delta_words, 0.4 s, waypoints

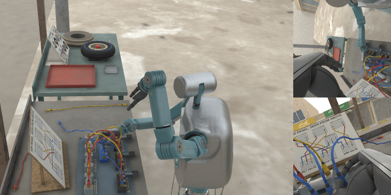R -177 1243 1606, -29 40 -87, -96 -10 28, 2, tips 19 35 106, 19 58 108, 7 45 62. L -16 761 1300, -58 81 3, -13 -6 -99, 96, tips 15 12 123, 21 -106 124, 4 -106 125. Base. Camera 2153, 3 49 87, 100 -7 0

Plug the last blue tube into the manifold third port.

R down 7 tipleft 1 close 2t501508496i501492496m500500500 L right 0 B500500500
